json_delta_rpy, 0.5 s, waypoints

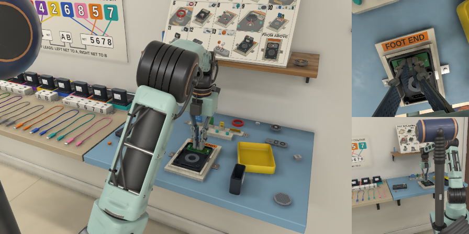R 518 135 44, -1 0 -100, 24 -97 -1, 9. Base. Camera -148 -317 578, 68 56 -48, 63 -77 -1

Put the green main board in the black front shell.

{"arm": {"rotation": {"roll": 0.2, "pitch": 0.0, "yaw": 0.0}, "grip": 0.24}, "base": {"forward": 0.0, "left": -0.1, "turn_left": 0.0}}
